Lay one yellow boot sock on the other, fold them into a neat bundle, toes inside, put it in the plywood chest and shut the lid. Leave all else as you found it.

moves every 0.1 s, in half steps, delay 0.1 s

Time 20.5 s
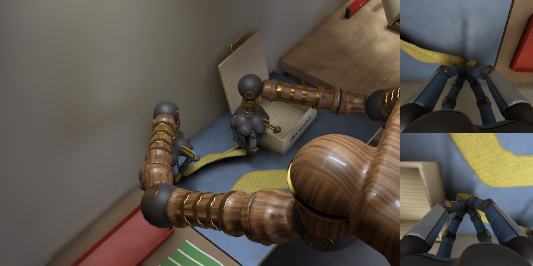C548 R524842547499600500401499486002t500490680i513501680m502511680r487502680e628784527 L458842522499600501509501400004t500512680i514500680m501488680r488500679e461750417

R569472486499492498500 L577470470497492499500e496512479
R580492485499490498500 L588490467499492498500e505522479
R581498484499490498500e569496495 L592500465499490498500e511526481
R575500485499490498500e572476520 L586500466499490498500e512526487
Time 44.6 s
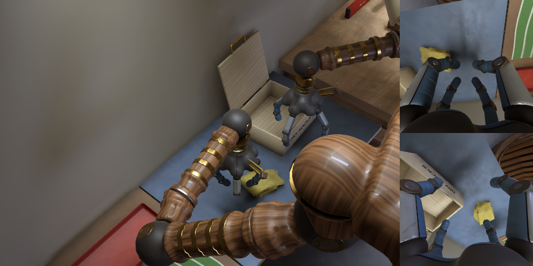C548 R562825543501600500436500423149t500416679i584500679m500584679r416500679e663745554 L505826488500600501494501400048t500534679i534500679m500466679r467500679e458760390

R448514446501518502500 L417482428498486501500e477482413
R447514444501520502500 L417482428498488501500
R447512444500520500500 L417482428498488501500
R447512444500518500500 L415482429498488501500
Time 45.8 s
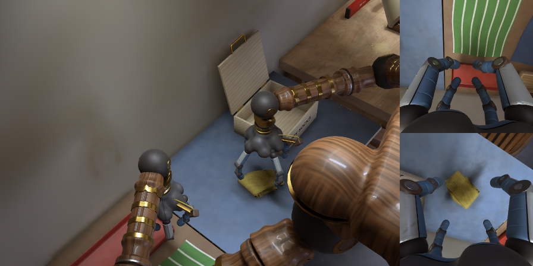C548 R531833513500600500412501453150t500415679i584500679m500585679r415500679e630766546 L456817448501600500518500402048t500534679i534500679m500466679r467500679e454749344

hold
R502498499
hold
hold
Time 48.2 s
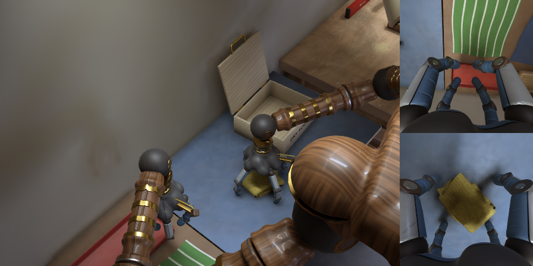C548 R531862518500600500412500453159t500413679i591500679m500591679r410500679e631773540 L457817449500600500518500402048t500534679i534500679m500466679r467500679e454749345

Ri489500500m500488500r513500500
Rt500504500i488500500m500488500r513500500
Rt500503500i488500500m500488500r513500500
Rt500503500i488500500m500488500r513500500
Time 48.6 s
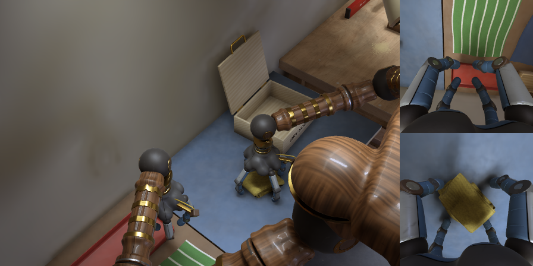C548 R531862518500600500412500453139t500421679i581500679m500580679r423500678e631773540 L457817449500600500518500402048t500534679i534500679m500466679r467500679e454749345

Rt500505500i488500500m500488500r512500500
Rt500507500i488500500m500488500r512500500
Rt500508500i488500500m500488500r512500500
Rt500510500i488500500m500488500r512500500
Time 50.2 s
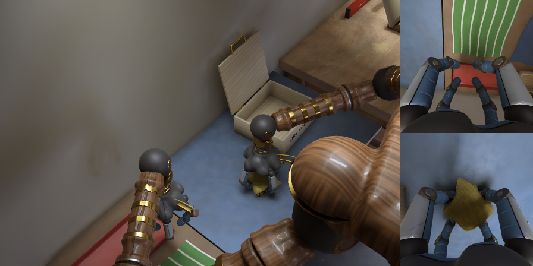C548 R531863518500600500412500453054t500462678i535500677m500536677r465500676e631773540 L457817449500600500518500402048t500534679i534500679m500466679r467500679e454749345

R504472503t500507498i491500497r509500497
R503446505t500502500i498500500m500498500r503500500
R503428505t500499502i503500502m500502502r498500502
R503420505t500498501i504500502m500504502r497500502
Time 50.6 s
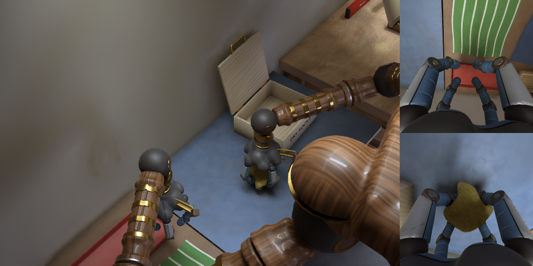C548 R531852519500600500412500453043t500467677i529500675m500530675r470500675e632770543 L457817449500600500518500402048t500534679i534500679m500466679r467500679e454749344

R504418507t500499501i503500502m500503502r497500502
R505416511t500499501i503500502m500503502
R506416517499502498500t500499501r498500501
R509420527
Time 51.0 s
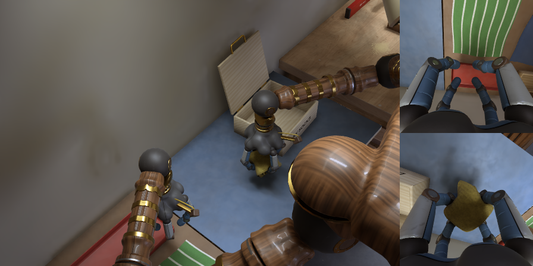C548 R532834521500600500412500453050t500465678i533500678m500534678r467500677e633764548 L457817449500600500518500402048t500534679i534500679m500466679r467500679e454749344

R513430545r499500501e510462529
R519444564500502500500i501500500r499500501e521460528
R523464582m500501500e529466521
R526482592500504500500e532472515
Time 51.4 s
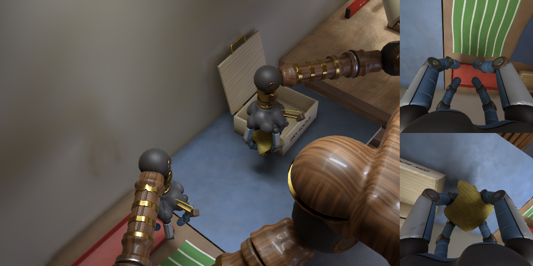C548 R535822535500600500411500454050t500464678i534500678m500534678r466500678e638756553 L457817449500600500518500402048t500534679i534500679m500466679r467500679e454749344

R528492596e531474513
R526496597500504500500
R526496597500504500500
R528496596500504500500
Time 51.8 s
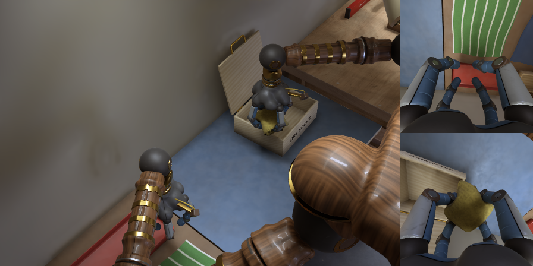C548 R541820557500600500410500457051t500464678i534500678m500535678r466500679e645751555 L457817449500600500518500402048t500534679i534500679m500466679r467500679e454749344

R527496594
R525496590502504499500
R522498574e504478512
R515498553503502501500
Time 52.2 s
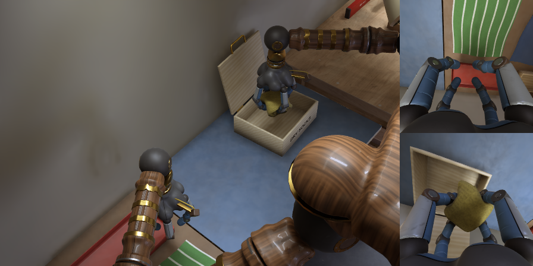C548 R546820576501600499409500459051t500464678i534500678m500535678r466500679e649747557 L457817449500600500518500402048t500534679i534500679m500466679r467500679e454749344

R509496527
R504498507
R501498497
hold
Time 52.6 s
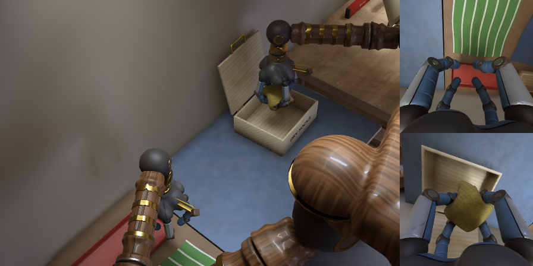C548 R547820580500600500409500459051t500464678i534500678m500535678r466500679e649746558 L457817449500600500518500402048t500534679i534500679m500466679r467500679e454749344

hold
hold
R502498499
hold
R504498498
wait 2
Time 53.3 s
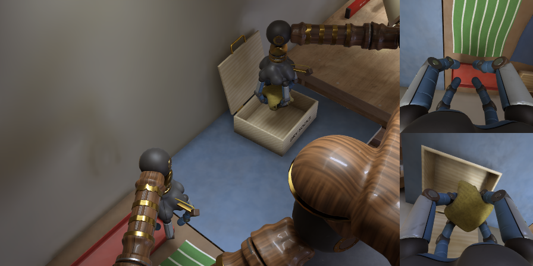C548 R547820580500600500409500459051t500464678i534500678m500535678r466500679e650746558 L457817449500600500518500402048t500534679i534500679m500466679r467500679e454749344

hold
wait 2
R509518522
R515542544
R513564540
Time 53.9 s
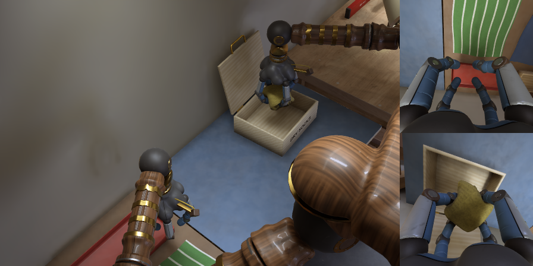C548 R549823584500600500409500459051t500464678i534500678m500536678r466500679e650746557 L457817449500600500518500402048t500534679i534500679m500466679r467500679e454749344

R510578524
R505582511e482528487
R501580502e480526488
R501572497e480526488
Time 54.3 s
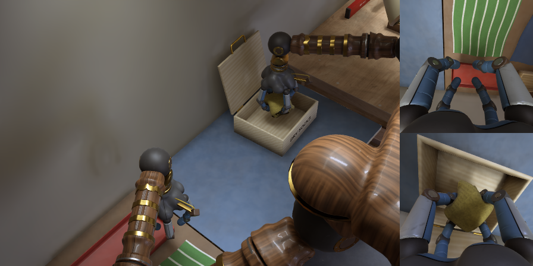C548 R550843589501600500409500459051t500464678i534500678m500536678r466500679e647753554 L457817449500600500518500402048t500534679i534500679m500466679r467500679e454749344

R500564496 L501500497
R501556497
R503548496t500499500i501500500r499500500
R502526499t500491501i509500501m500508501r491500501
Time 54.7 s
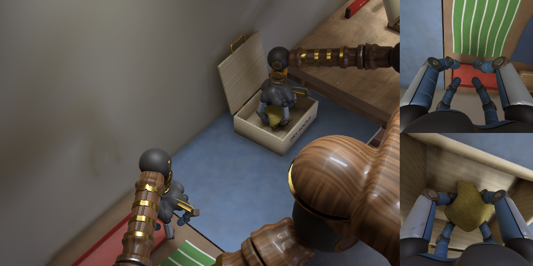C548 R550856589500600500409500459052t500464678i534500678m500536678r466500679e644758551 L457817449500600500518500402048t500534679i534500679m500466679r467500679e454749344

Rt500478502i524500502m500522502r477500502
Rt500475501i532500501m500531501r468500501
Rt500476499i527500499m500526499r474500499
R501498497i516500499
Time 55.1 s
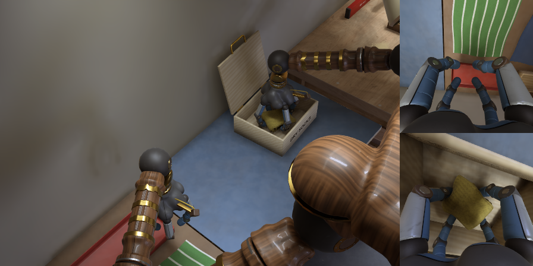C548 R550857589500600500409500459104t500439680i562500680m500562680r438500680e644759551 L457817449500600500518500402048t500534679i534500679m500466679r467500679e454749344

hold
Ri502500500r497500500
R501494497m500501500
R501470497
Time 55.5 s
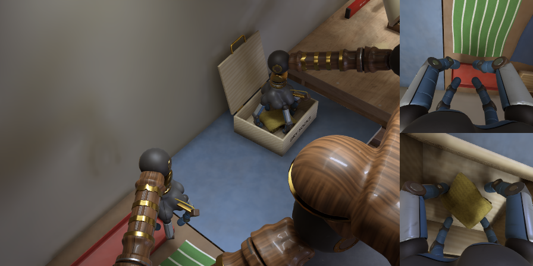C548 R550857589500600500409500459117t500431679i569500679m500568679r431500679e644759551 L457817449500600500518500402048t500534679i534500679m500466679r467500679e454749344

R502444499
R502428499e507470519
R502420499e508464521
R505418497e510466520
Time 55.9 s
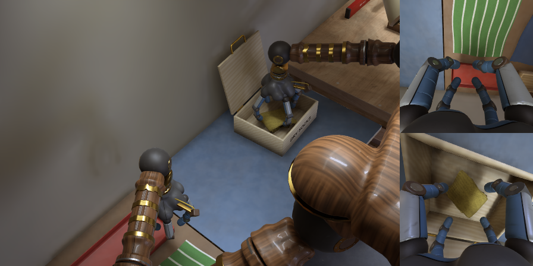C548 R550842589500600501409500459118t500431679i569500679m500569679r431500679e647753554 L457817449500600500518500402048t500534679i534500679m500466679r467500679e454749344

R508420494e511470517
R513428489e513474513
R518442487
R513468489
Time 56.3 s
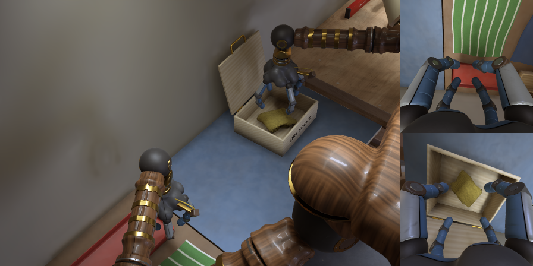C548 R553827587500600501409500459118t500431679i569500679m500569679r431500679e653747556 L457817449500600500518500402048t500534679i534500679m500466679r467500679e454749344

hold
hold
hold
R498486501504504509500t500503500i497500500m500497500r503500500
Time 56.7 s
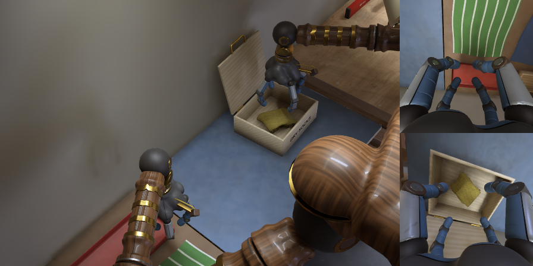C548 R553826587500600500409500459118t500431679i569500679m500569679r431500679e653747556 L457817449500600500518500402048t500534679i534500679m500466679r467500679e454749344

R496474502510508520500t500508500i492500500m500492500r508500500
R496468502515510526500t500512500i488500500m500488500r512500500
R495464503517510529500t500512500i488500500m500488500r512500500
R493464504517510529500t500512500i488500500m500488500r512500500
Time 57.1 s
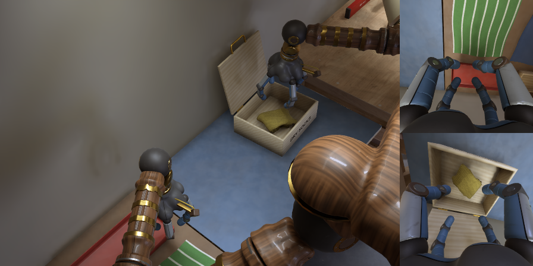C548 R551819588483598511407487465096t500442679i559500679m500559679r441500679e664751551 L457817449500600500518500402048t500534679i534500679m500466679r467500679e454749344

R492464506517512529500t500512500i488500500m500488500r513500500
R491466504515512530500t500511500i488500500m500488500r513500500
R492464506517512529500t500512500i488500500m500488500r513500500e539532458
R491464504517512529500t500512500i487500500m500488500r513500500
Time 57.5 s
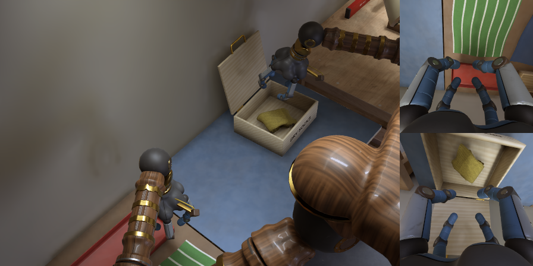C548 R548811590463589526409471471069t500457679i545500679m500545679r456500679e674758541 L457817449500600500518500402048t500534679i534500679m500466679r467500679e454749344

R491466504517510529500t500512500i487500500m500488500r513500500
R492466506518510531500t500512500i487500500m500488500r513500500
R490466507518510531500t500512500i487500499m500488500r514500499
R487466509520508530500t500505500i492500499m500488500r507500499
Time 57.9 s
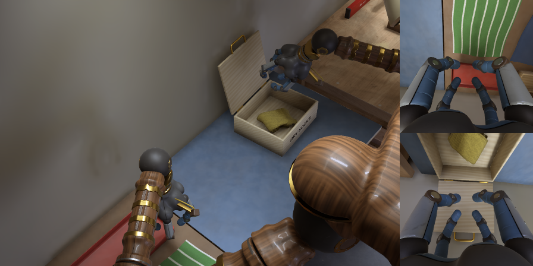C548 R546804592449577538414456473043t500470679i532500679m500533679r469500680e679765532 L457817449500600500518500402048t500534679i534500679m500466679r467500679e454749345

R480468510520506530500t500505500i494500500m500494500r507500500
R478470513520504530500t500501500i499500500m500499500r501500500
R477468516522504529500t500504498i495500498m500496497r506500497
R476470519523502529500t500502500i498500500m500498500r501500500
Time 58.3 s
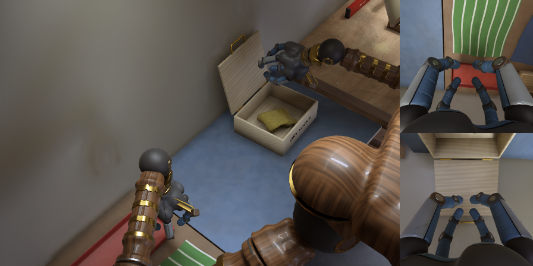C548 R540795597434554552426441468029t500476678i525500679m500525679r477500679e679778516 L457817449500600500518500402048t500534679i534500679m500466679r467500679e454749345

R474470520523500529500t500502499i496500498m500495498r505500498
R472470521522500529500t500505498i492500497m500492497r508500497
R471472522522500529500t500500501i500500501m500500501r499500501
R471474523523502529500i502500502
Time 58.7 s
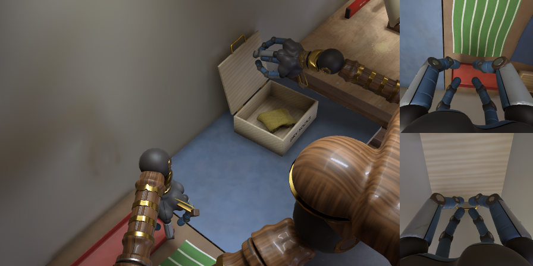C548 R533788602425530559440432457019t500480677i519500677m500519677r483500676e674786508 L457817449500600500518500402048t500534679i534500679m500466679r467500679e454749345

R473472522523502529500
R475474517520500526500
R480480514517500521500m500501500r499500500
R491490509511500513500
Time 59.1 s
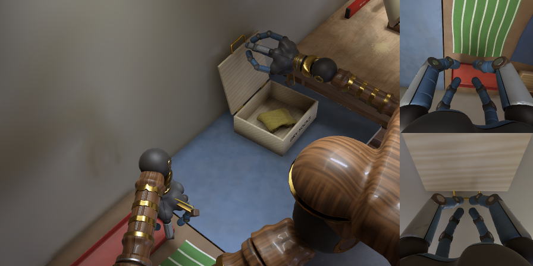C548 R527782607422506562453430447025t500478679i522500679m500522679r477500679e666792502 L457817449500600500518500402048t500534679i534500679m500466679r467500679e454749345

hold
hold
hold
R485498510
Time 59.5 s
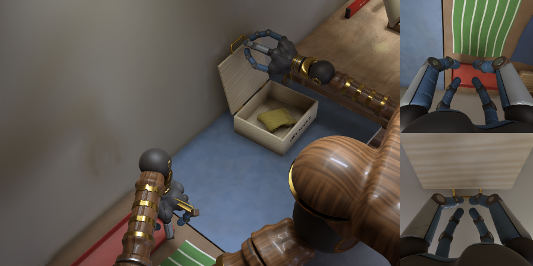C548 R527782607422503562454430446026t500477679i522500679m500523679r477500679e665792501 L457817449500600500518500402048t500534679i534500679m500466679r467500679e454749345

R469498522
R466502526
R470502524
R474498520500500500500
